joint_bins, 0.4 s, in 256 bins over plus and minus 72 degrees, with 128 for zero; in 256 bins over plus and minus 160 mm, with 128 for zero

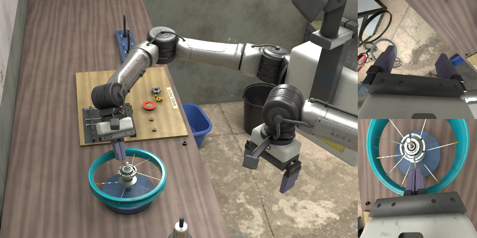R joints 96 54 -99 84 -58 62 -51, 613 -286 952, 18 57 -80, 96 -29 0, 0. L joints 122 32 -98 94 118 -97 62, 500 136 1140, 0 0 -100, 0 -100 0, 94. Torso joints 224. Base. Camera 1157 561 1830, -54 -60 -60, -77 64 5

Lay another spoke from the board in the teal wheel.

131 126 125 128 123 132 132 0 128 128 128 128 128 128 128 255 128 128 128 128
